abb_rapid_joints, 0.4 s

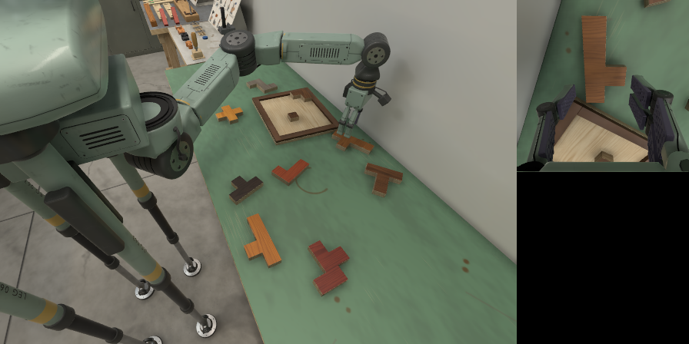R joints -44 103 90 80 78 92 26, 814 36 80, 0 0 -100, -88 -47 0, 73. Torso joints 560. Base. Camera 279 -453 598, 25 61 -75, 92 -40 -2
MoveAbsJ [-44.0,102.5,90.3,79.8,77.6,92.0,26.2], vmax, fine, tool0;
g_MoveTo 73.0;
Set_torso [560.3];
Set_base [0.0,0.0,0.0];

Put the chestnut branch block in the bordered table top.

MoveAbsJ [-44.2,102.0,90.7,80.7,78.3,91.1,25.8], vmax, fine, tool0;
g_MoveTo 88.1;
Set_base [-0.1,-0.1,0.0];
